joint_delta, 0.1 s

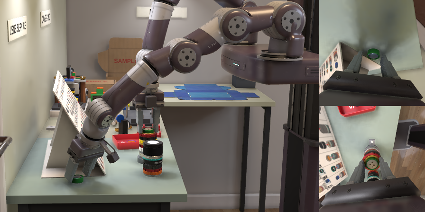R joints -28 51 23 88 -1 18 -67, 417 -3 112, 0 0 -100, -100 -10 0, 42. L joints 6 95 13 23 38 40 -87, 645 157 24, 28 -37 -89, 81 59 0, 53. Torso joints 870. Base. Camera 672 1644 542, -17 -96 -21, -99 17 2

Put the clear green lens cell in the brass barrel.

R501505500496502501497500 L501504496497500501501500 B500500500
